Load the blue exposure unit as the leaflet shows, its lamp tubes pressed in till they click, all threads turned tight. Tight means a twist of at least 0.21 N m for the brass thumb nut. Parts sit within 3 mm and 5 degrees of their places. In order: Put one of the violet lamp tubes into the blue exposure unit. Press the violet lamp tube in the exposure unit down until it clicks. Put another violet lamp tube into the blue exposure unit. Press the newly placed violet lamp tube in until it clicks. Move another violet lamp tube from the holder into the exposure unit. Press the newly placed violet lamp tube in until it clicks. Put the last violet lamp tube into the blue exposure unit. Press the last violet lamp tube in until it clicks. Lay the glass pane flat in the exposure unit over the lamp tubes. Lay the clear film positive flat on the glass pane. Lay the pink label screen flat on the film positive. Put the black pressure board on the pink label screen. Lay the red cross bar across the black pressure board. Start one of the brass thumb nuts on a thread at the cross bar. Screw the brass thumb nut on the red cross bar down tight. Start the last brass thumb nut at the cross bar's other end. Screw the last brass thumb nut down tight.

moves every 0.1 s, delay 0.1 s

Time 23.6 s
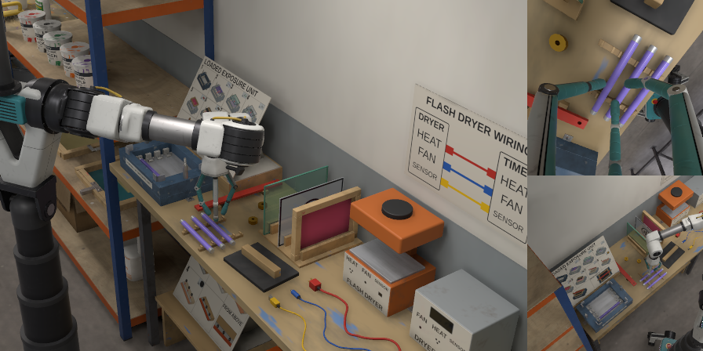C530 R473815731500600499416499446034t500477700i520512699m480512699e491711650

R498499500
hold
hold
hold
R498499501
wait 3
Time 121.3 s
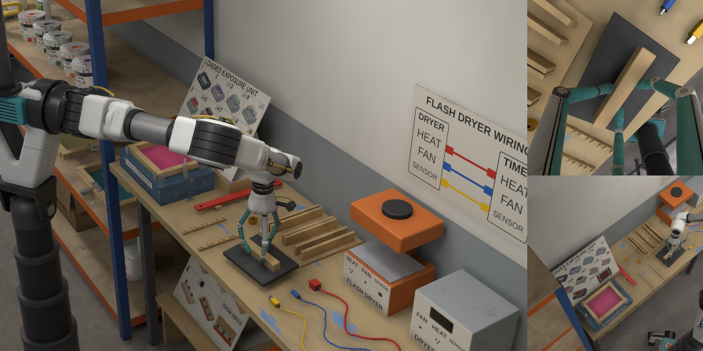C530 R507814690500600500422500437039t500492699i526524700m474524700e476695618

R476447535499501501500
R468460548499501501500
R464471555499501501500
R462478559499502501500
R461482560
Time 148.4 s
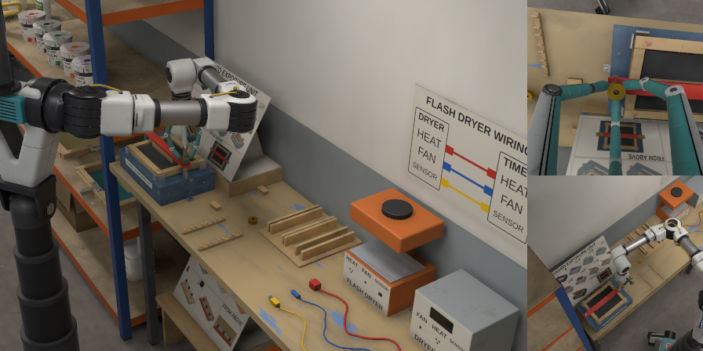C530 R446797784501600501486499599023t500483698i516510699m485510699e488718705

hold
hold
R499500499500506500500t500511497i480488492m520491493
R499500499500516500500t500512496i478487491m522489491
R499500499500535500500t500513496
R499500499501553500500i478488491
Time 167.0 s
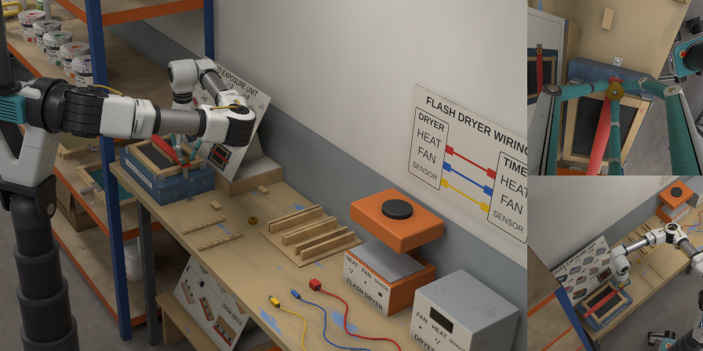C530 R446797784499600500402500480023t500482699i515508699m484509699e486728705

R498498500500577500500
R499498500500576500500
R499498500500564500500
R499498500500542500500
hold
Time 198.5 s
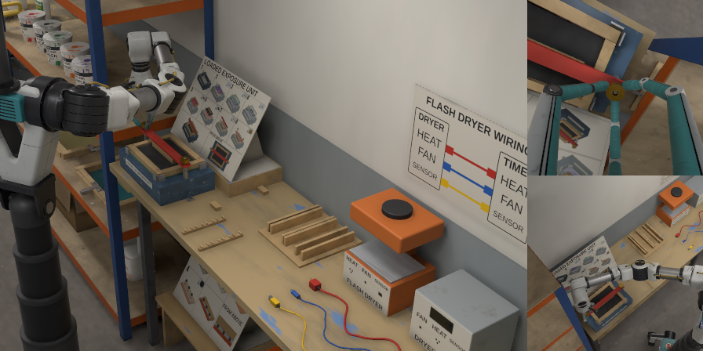C530 R406797844501600501452500588025t500483699i516511699m483510700e435729758

R499499500499429499500t500498500i502500500m499501499
R499498500499421500500t500498500i503501500m499502500
R498497500499419500500t500498500i502501500m499502500
R498498500499418500500t500498500
R499498500499418500500t500498500i501500500
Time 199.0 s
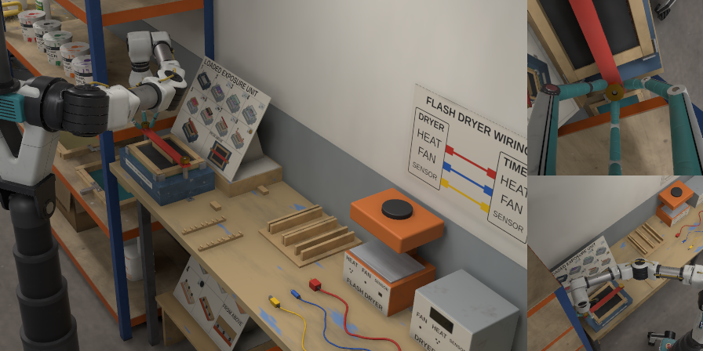C530 R407797844501600501402501519031t500479699i519512699m480511699e436727758

R499498500499417500500
R498498500499417500500t500499500e498497501
R498498500499417500500i501500500
R498499500500418500500
R499498500500418500500
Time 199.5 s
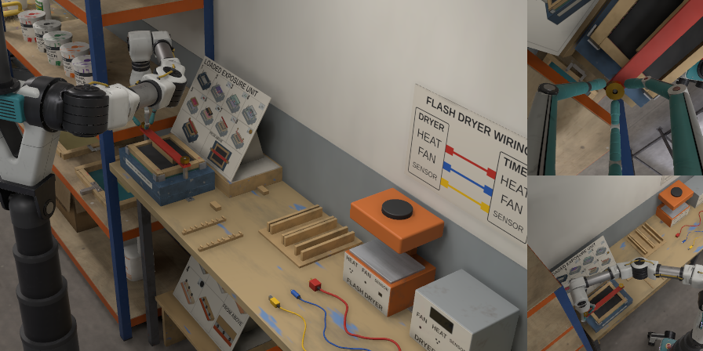C530 R406797844500600500450500414034t500477699i520512699m480512699e436725759

R499498499500418500500
R499498499500417500500
R499498499499417500500
R499499499499417500500
R498499499499418500500
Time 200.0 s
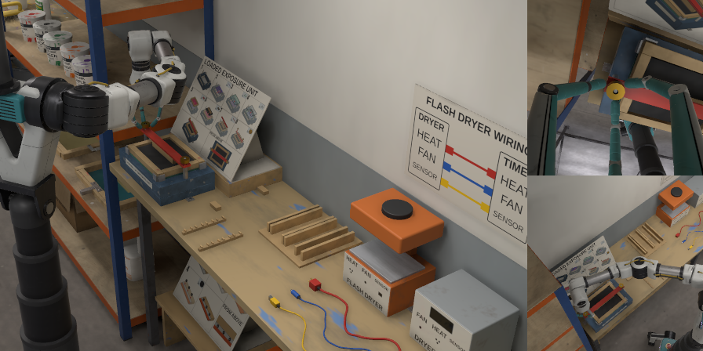C530 R407797844500600500546500411034t500477699i520512699m480512699e436723760

R499499499500418500500
R499498500500418500500
R499499499500417500500
R498499499500417500500
R498499499499417500500
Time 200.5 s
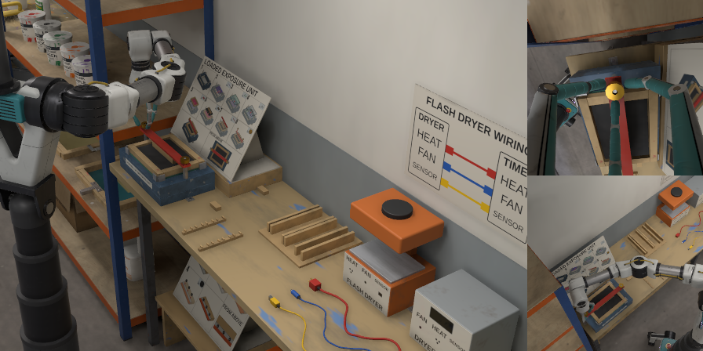C530 R407797844501600500600499503034t500477699i520512699m480512699e436721760

R499499499499418500500e499501499
R499499499499418500500
R498499499500418501500
R499499499500421500500
R499498499500442500500
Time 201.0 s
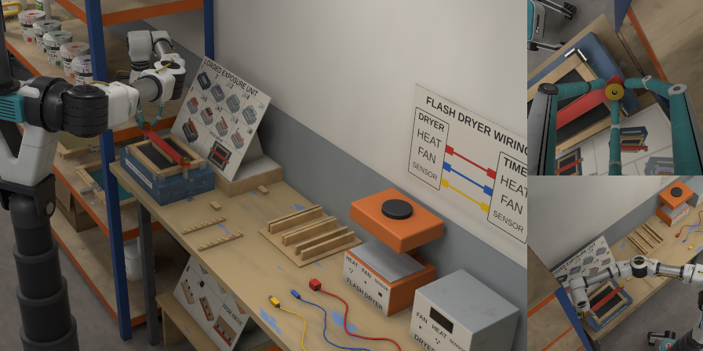C530 R406797844501600500541500591034t500477699i520512699m480512699e437721760

R499499499500466500500
hold
hold
hold
hold
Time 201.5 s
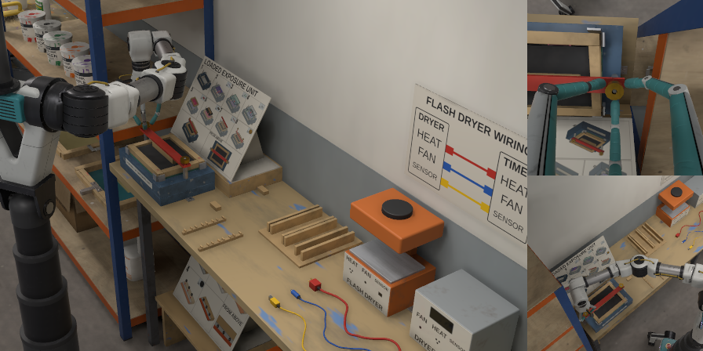C530 R407797844500600500491500600034t500477699i520512699m480512699e437720760

R498498499500502500500t500504500i496498500m504498500
R498498499500504500500
R498498499500508500500t500504500m504498500
R498499499500515500500t500499500i497498500m504498500
R498499500500533500500i497498500m499500500
R498499500500552500500i501500500m499500500
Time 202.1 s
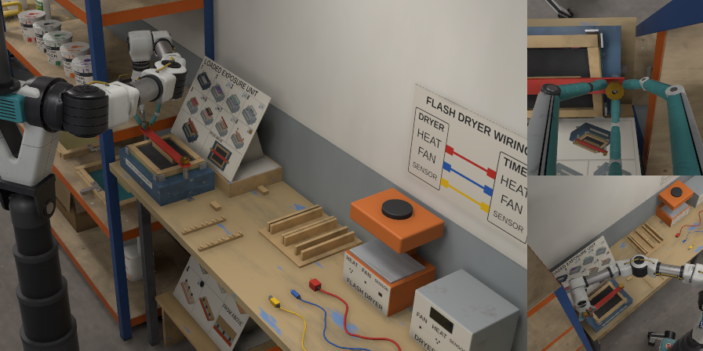C530 R407797844500600500498500600027t500479700i517510699m483511700e437720760

R499499499500567500500t500507498i493497497m507495497
R499499499500574499500t500513497i486493495m515491495
R499499499500576500500t500517495i479489492m521487492
R498499499500576500500t500511497i486493495m513489495
R498499499500576500500i487493496m512489495
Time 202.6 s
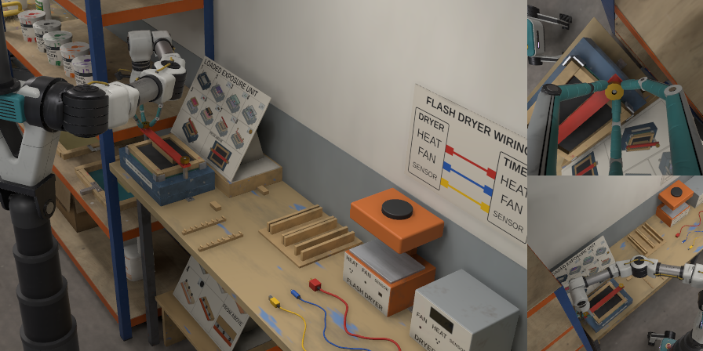C530 R407797844500600500572500569023t500481699i515508698m486511699e437720760

R498499499500577500500t500510497
R498499499500577500500t500512496i485492494m514487494e497507500
R498499499500577500500t500513496i483490493m516486493
R498499499500577500500t500515495i481489492m518484492
R498498499500577500500
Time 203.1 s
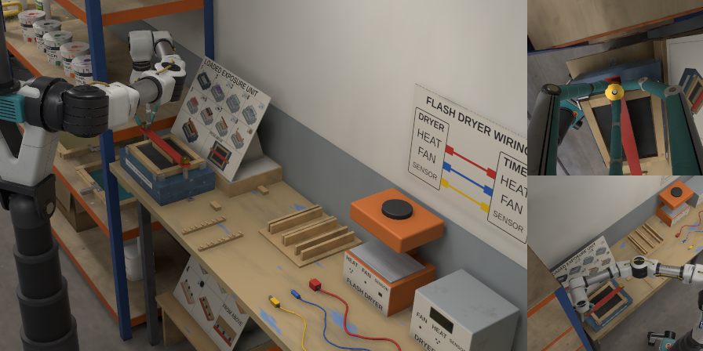C530 R407797844500600500596500472023t500482698i515508698m486511699e436722760

R497498499500577500500
R497499499500576500500
R497499500500576500500
R497498500500576500500
R497498500500577500500
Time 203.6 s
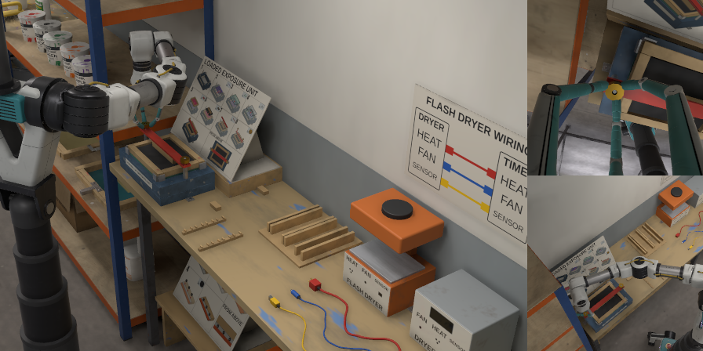C530 R407797844499600500515500401023t500482698i515508698m486511699e436724759

R497498500500577500500
R497498500500577500500
R498498501500577500500i480489492m516483492
R498499501500577500500e496507500
R498499501500576500500
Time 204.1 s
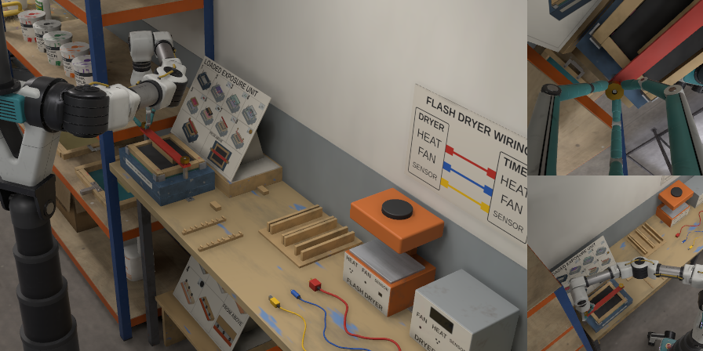C530 R407797844499600500429499430023t500482698i515508698m486511699e436725759

R498499501500576499500
R499498501500576499500
R499498501500577499500
R499498500500577500500
R499498500501577500500
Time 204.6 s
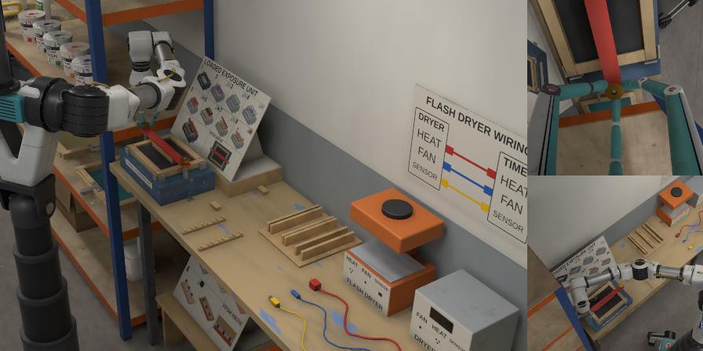C530 R406797844500600500403500525023t500481698i515508698m486510699e435727759

R500499500501573500500
R500498500500554500500t500513496i484492494m513486494
R500498499500531500500t500515495i482491493m515485493
Rt500511497i487494496m510487495
hold
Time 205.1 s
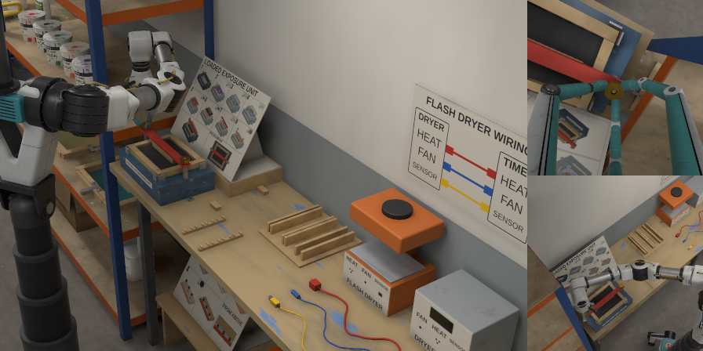C530 R406797844500600500456500590023t500481698i515508698m485510699e435729759

Ri488493496
Rt500513496i485492494m513487494
R499499499500498500500t500506498i493496497m507493497
R499499499500495500500t500499500i499500500m500500501
R499499499500481500500i501501500m499500500
R499499499500460499500t500499500i501501500m499501500
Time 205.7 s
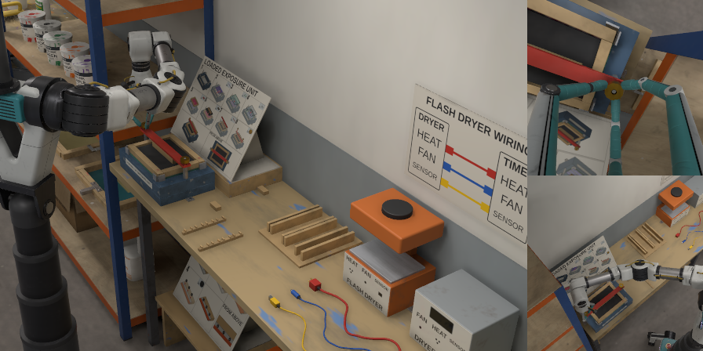C530 R406797844500600500458500591024t500480699i515508699m484510699e435729759

R500499499500441499500t500498500i502501500m498501499
R499499499500429500500
R499499499500425500500
R499499499500423500500t500501500
R498499499500423500500e499498501
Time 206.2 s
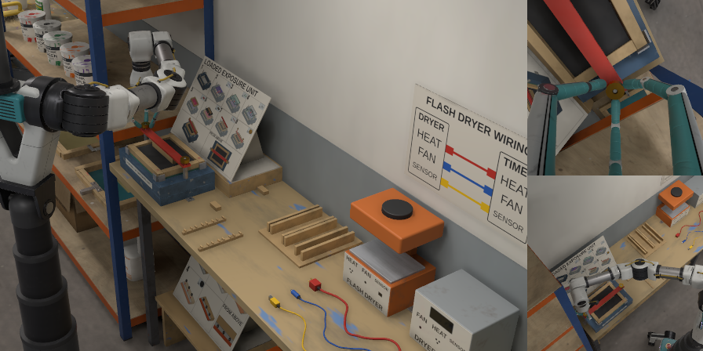C530 R407797844500600500408500540030t500477699i518510699m482511699e436727759

R499498499500423500500
R498498499500423500500
R498498499500423500500t500499500i502501500m498500500
R498499499500423500500
R498500499500423500500
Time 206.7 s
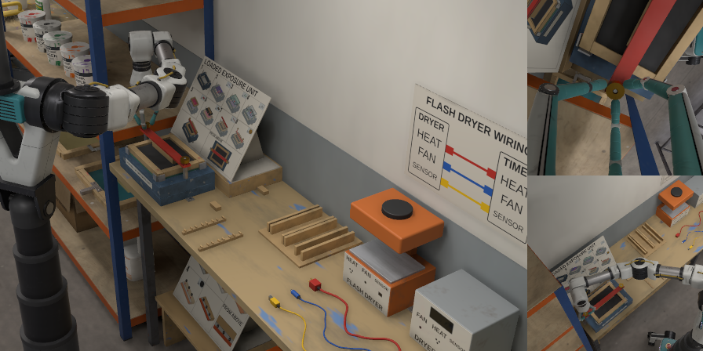C530 R407797844500600500426500432031t500478699i519511699m481511699e436725759

R498499499500423500500t500499501m499501501
R499499499501423500500
R499498499501423500500i501500500
R499499499500422500500t500499500
R498499499500422500500
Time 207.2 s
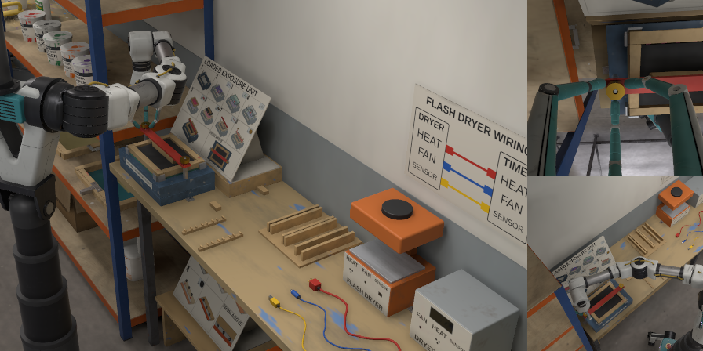C530 R407797844500600500511500401034t500477700i520511699m479512700e437724759

R498499499500423500500
R498499499500423500500
R499498499500423500500
R499498499500423500500
R498498499500423500500
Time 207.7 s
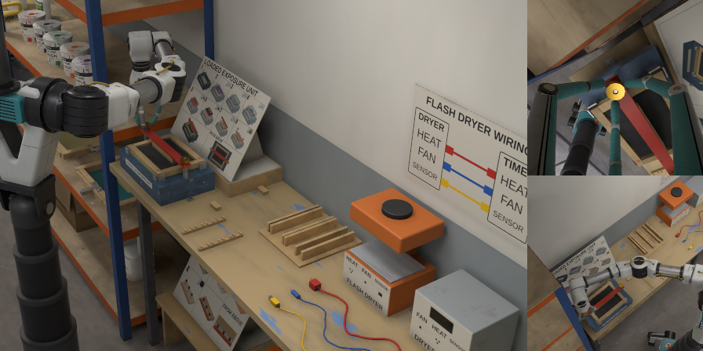C530 R407797844500600499592500461035t500476700i521511699m479512700e437722760

R499499499500423500500e499501500
R499499499500423500500
R499499499500423500500
R498499499500423500500
R498499499500423500500
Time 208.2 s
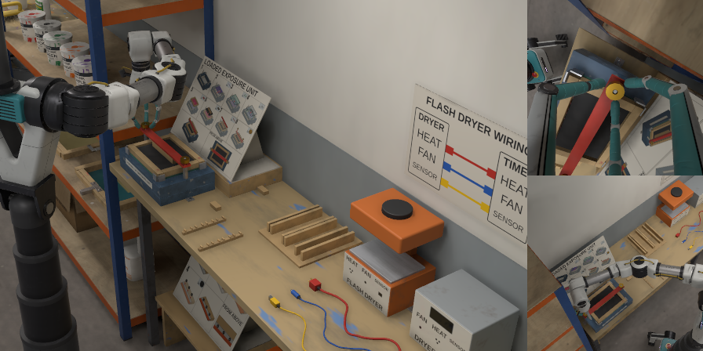C530 R407797844500600500580500560035t500476700i521511699m479512700e437721760

R499499499500423500500
R499499499500435500500
R499499499500457500500
hold
hold
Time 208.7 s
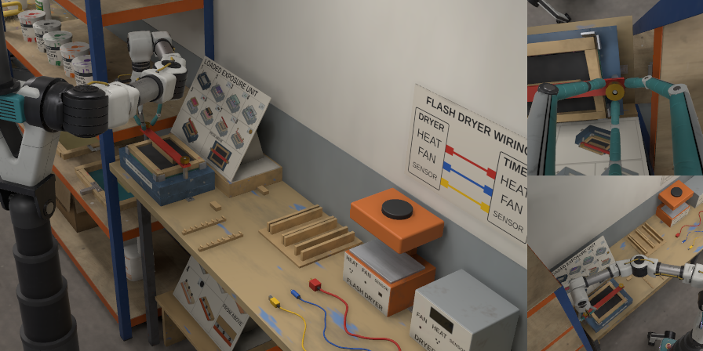C530 R406797844500600500499500600035t500476700i521511699m479512700e438720760

hold
hold
R499498499500502500500t500503500i498499500m502498500
R499499499500504500500t500505500i496498500m504497500
R499499499500508500500t500505500m504497500
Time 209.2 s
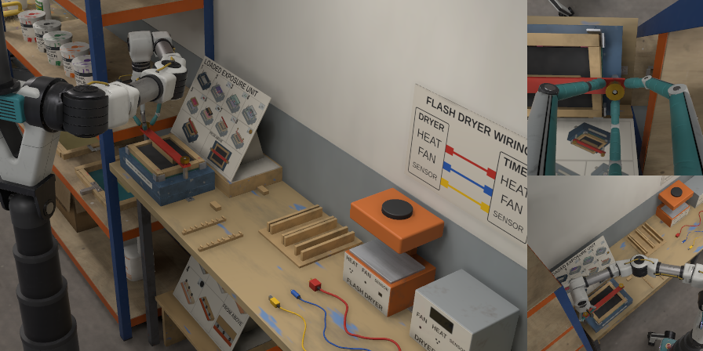C530 R406797844500600500493500600032t500478700i520511699m480511700e438720760

R499499499500515500500t500505500i496498500m505498500
R498499499500533500500t500501500i496498501m505497500
R498499500500552499500t500502499i499500500m502499499
R498499500500567499500t500508497i491496496m509493496
R498499499500573500500t500514495i483493493m516488493
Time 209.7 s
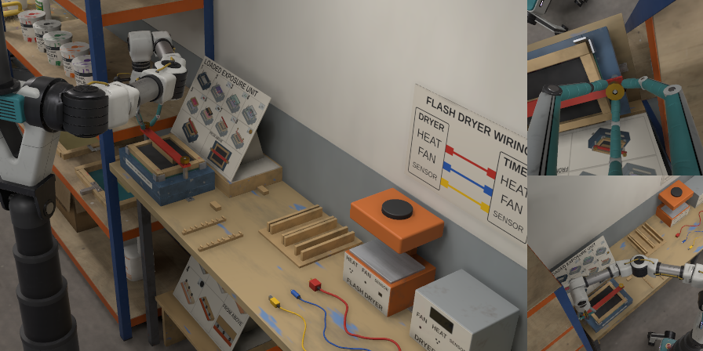C530 R407797844500600500531500595026t500481700i517508700m484511700e437720760

R499499499500575500500t500517494i478491491m520485491
R499498499500576500500i479491492
R499498499500576500500e496506501
R499498499500577500500i479492492
R499498499500577500500m520485491
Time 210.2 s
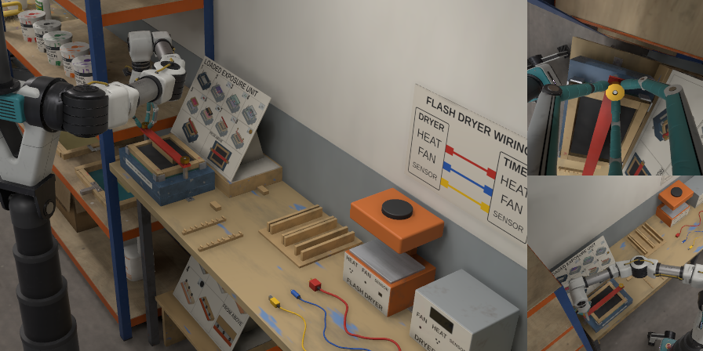C530 R406797844500600499597500523023t500483698i516507698m485510699e436721760

R499498499500577499500
R498498498500576499500
R498498498500576499500i479493492m519484491
R498498498500576500500
R498498498500576500500
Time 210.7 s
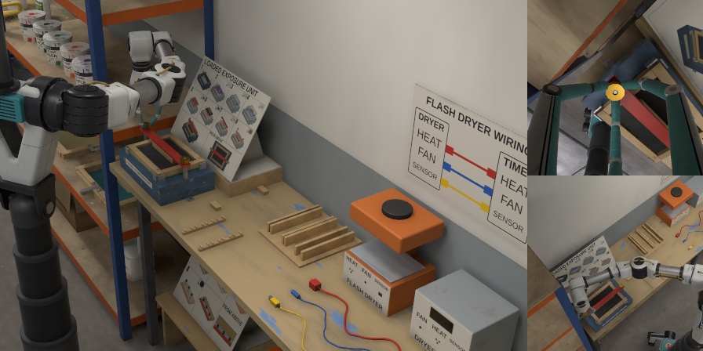C530 R407797844500600499569499428023t500483698i516508698m485510699e436723760

R498498498500576500500
R498498498500577500500
R498498499500577500500i479494492m519484491
R497498499500577500500
R497498499500576500500e497507500
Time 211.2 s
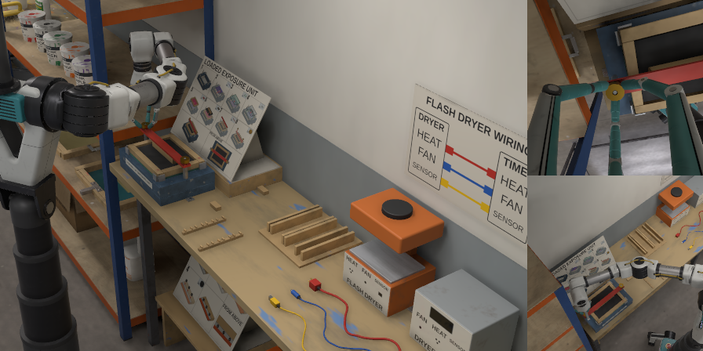C530 R407797844499600500473499404023t500483698i515508698m484510699e437724759

R497498499500576499500
R497498499500576500500
R497498499500576500500
R497498500500576500500
R498498500500577500500
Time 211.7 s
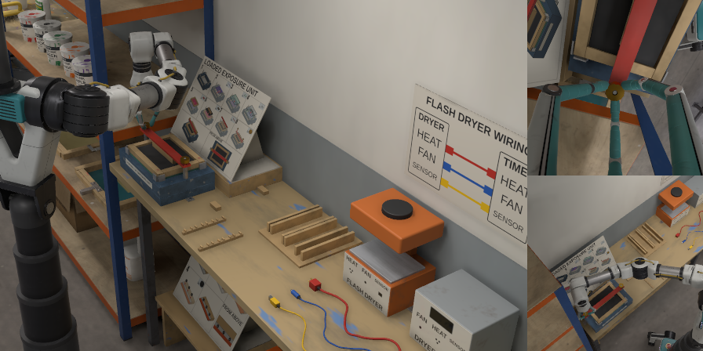C530 R407798844499600500403499474023t500483698i515508698m484509699e437726759

R497498500500577500500
R498498500500577500500
R498498500500576500500
R498498500500572500500
R499498500500553500500
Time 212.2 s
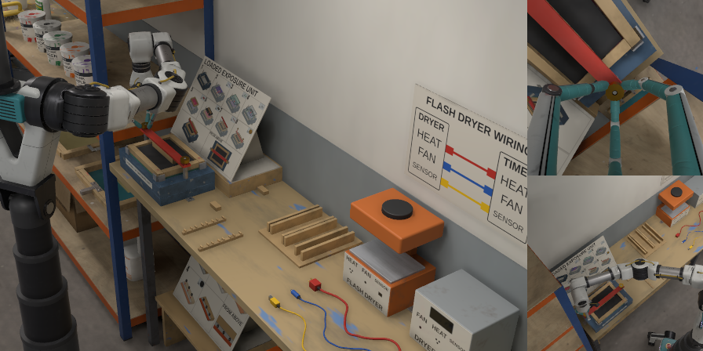C530 R406798844500600501436499577023t500483698i515508698m484509699e436728758

R499498500500531500500
hold
hold
hold
Rt500515496i479494493
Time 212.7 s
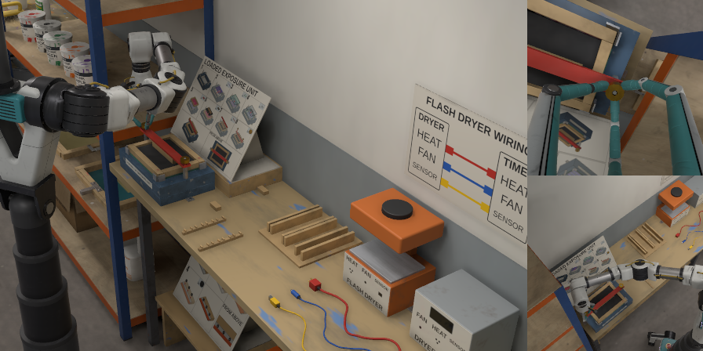C530 R406798844500600500459500591023t500483698i515508698m484509699e435729758

R499498500500498499500t500507498i489497497m510492496
R499498500500494499500t500500499i500499500m501500500
R499498500500480500500t500499500i501500500m499501500
R500498499500459500500t500499500i501501500m499501500e500500500
R500498499500440500500t500499500i502502500m499501500
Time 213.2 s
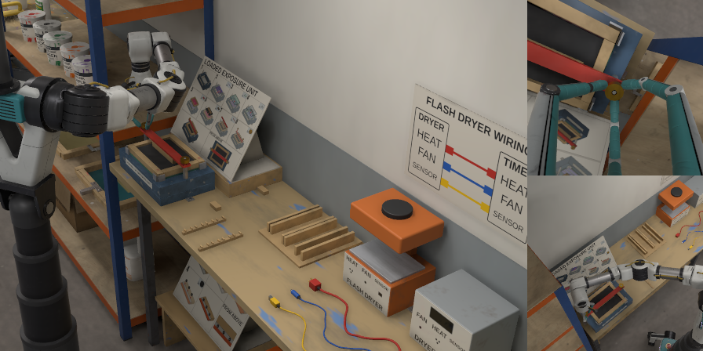C530 R406797844500600500449500586027t500480699i516509699m482509700e435728759

R499499499500429500500t500499500m498501500
R499499499500425500500
R498499499500424500500m499501500
R499499499500423500500t500499500i502501500m499501500
R499499499500423500500t500499500
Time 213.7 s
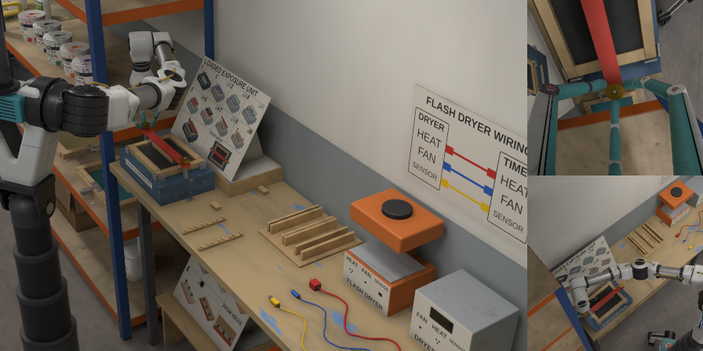C530 R406797844500600500400499509031t500478699i518511699m480511700e436727759

R499499499500423500500t500499500
R499499499500423500500
R498499499500423500500t500499501i501500501
R498499500501423500500
R498499500501423500500t500499500
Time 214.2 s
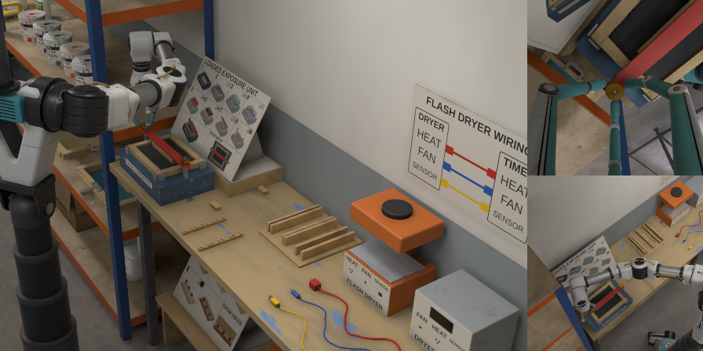C530 R407797844499600499443499418034t500477700i520512699m479511700e436725759

R498498499500423500500
R499498499500423500500
R498498499500423500500
R499499499500423500500
R499499499500423500500e498501500
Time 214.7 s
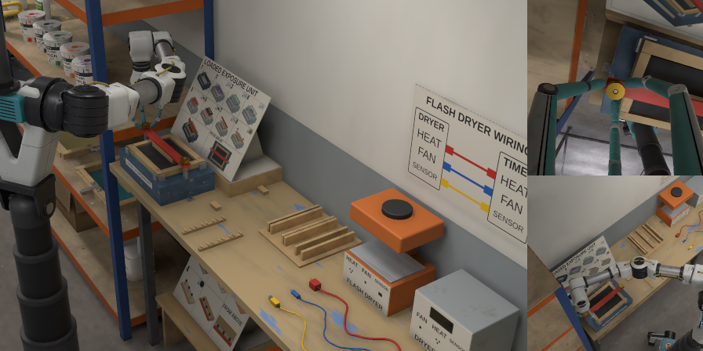C530 R406797844500600499551499414035t500476699i521512700m479511700e436722760

R499499499500423500500
R498499499500423500500
R498499499500423500500
R498499499500423500500
R499499499500423500500
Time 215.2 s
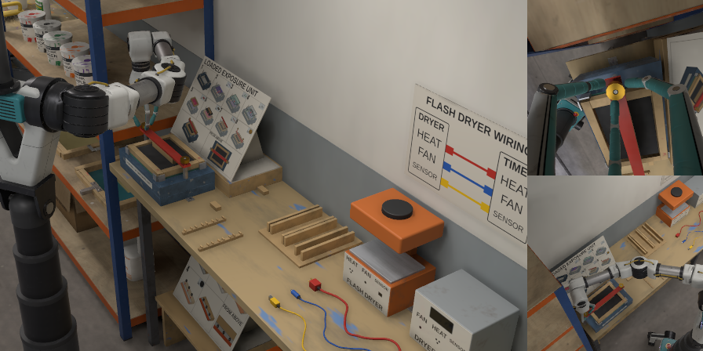C530 R406797844500600499600500502035t500476699i521512700m479511700e436722760

R499499499500422500500
R499498499500422500500
R499498499500423500500
R499499499500423500500
R499499499500423500500
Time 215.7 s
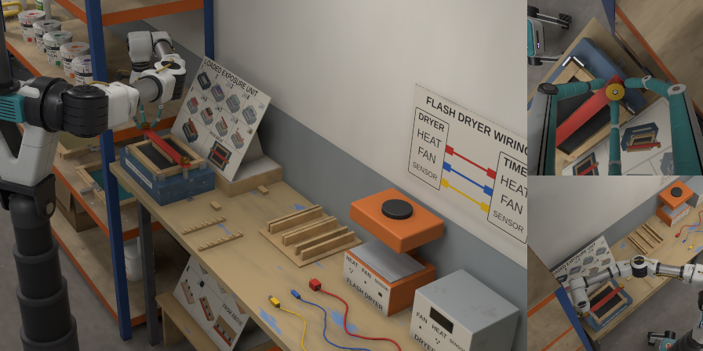C530 R407797844501600500557499582035t500476699i521512700m479511700e437721760

R498499499500435500500
R498499499500458500500
hold
R499499499
R499499499500498500500
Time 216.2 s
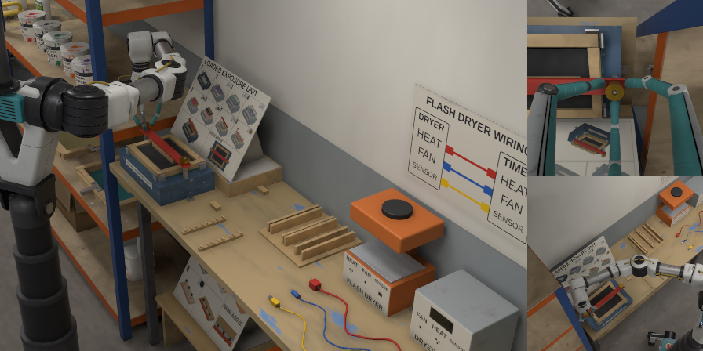C530 R406797844500600501493499600035t500476699i521512700m479511700e438720760

hold
hold
R499498499500501500500t500502500i497498500m503499500
R499498499500504500500t500504500i495497500m505498500
R499498499500508500500t500504500i495497500
R499499499500515500500t500504500i495497500m505497500
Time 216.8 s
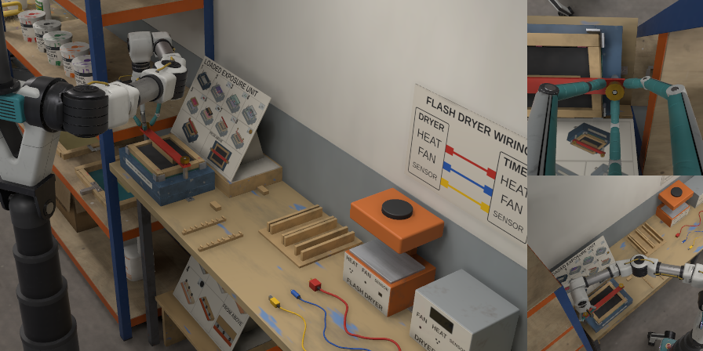C530 R407797844500600501494499600028t500479699i517510700m482511700e438720759

R498499499500533500500t500505500i499500499m500500499
R498499499500552500500t500503499i495498498m504497498
R498499499500566500500t500508497i486494495m512492495
R498499500500573500500t500514495i478489492m520487493
R498499500500575500500t500515495i477488491m522487492e495505502
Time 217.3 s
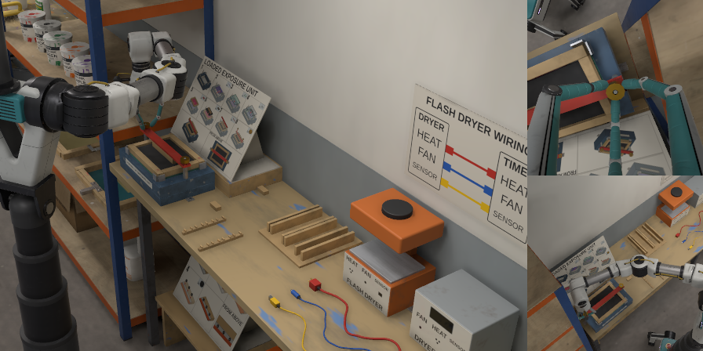C530 R407797844500600500540500592025t500481699i516509699m483510699e437720760

R498499500500576500500t500515495
R498499499500576500500m521489492
R498499500500577500500
R499499500500577500500
R499498500500577500500
